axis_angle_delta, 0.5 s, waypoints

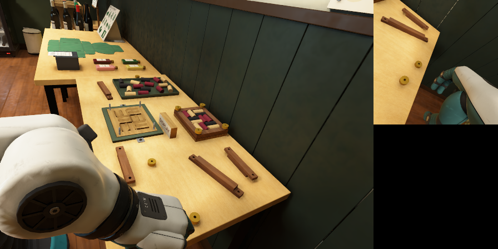R 436 -507 86, 1 -1 -100, 98 -21 1, 44, tips 15 17 124, 24 76 125, 6 76 125, -10 40 66, -21 39 60. Base. Camera 342 -651 430, 53 66 -53, 82 -55 15

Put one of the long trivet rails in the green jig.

position: 0.2 -0.2 -0.2; rotation: 0.49 0.87 0.11 0.2; gripper: 4.4; thumb: 0.0 0.0 0.0; index: 0.0 0.0 0.0; middle: 0.0 -0.1 0.0; ring: 0.0 0.0 -0.1; little: 0.1 0.0 -0.1
base: 4.9 -6.9 14.8
